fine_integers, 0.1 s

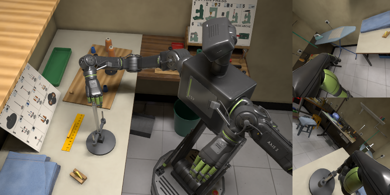R 421 -351 225, 10 24 -96, 30 92 26, 0, tips 22 45 81, 17 52 125, 6 44 75, -10 40 66, -22 39 60. L 342 256 448, 0 -1 -100, -100 0 0, 96, tips 15 12 123, 21 -106 124, 4 -106 125, -13 -107 122, -28 -104 102. Base. Camera 793 489 1311, -41 -52 -75, -80 60 2
42083,-35056,22548,4833,30144,3977,0,2160,4465,8077,1671,5222,12531,612,4368,7461,-976,4029,6636,-2207,3904,5984,34211,25615,44778,22155,-22163,17,9600,1507,1199,12309,2108,-10566,12423,399,-10620,12530,-1253,-10688,12155,-2814,-10438,10221,0,0,0

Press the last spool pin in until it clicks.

46036,-35569,24547,4315,30273,4002,0,2148,4502,8137,1684,4834,12473,601,4386,7452,-964,4017,6675,-2205,3904,5976,34188,25656,44761,22147,-22157,28,9600,1507,1198,12309,2109,-10566,12423,399,-10620,12529,-1253,-10688,12155,-2814,-10438,10221,-4,7,1
